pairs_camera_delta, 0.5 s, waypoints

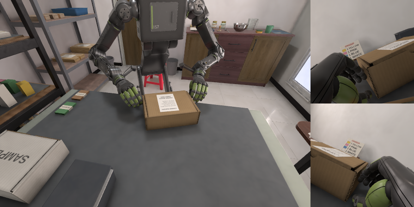R -76 -3 646, 53 84 8, 23 -5 -97, 27, tips 15 25 124, 21 67 125, 3 68 125, -13 68 121, -28 71 110. L 173 -23 676, -34 94 -2, -2 1 100, 24, tips 16 -27 124, 20 -65 125, 4 -67 125, -12 -67 122, -27 -69 109. Base. Camera 437, -1 -79 -61

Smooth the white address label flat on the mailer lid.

R: position x=+4 y=-9 z=-13 rotation rx=+6.2 ry=-0.8 rz=+0.1 grip=+1 thumb thumb_x=+1 thumb_y=+0 thumb_z=+0 index index_x=+1 index_y=+3 index_z=+1 middle middle_x=+0 middle_y=+0 middle_z=+0 ring ring_x=+0 ring_y=+0 ring_z=+0 little little_x=+0 little_y=-1 little_z=+0 | L: position x=-5 y=-9 z=-14 rotation rx=+6.4 ry=-0.6 rz=+1.2 grip=+1 thumb thumb_x=+0 thumb_y=+0 thumb_z=+0 index index_x=+3 index_y=-2 index_z=+0 middle middle_x=+0 middle_y=+0 middle_z=+0 ring ring_x=+0 ring_y=-1 ring_z=+0 little little_x=+0 little_y=-1 little_z=+0 | base forward=+0 left=+0 turn_left=+0.0
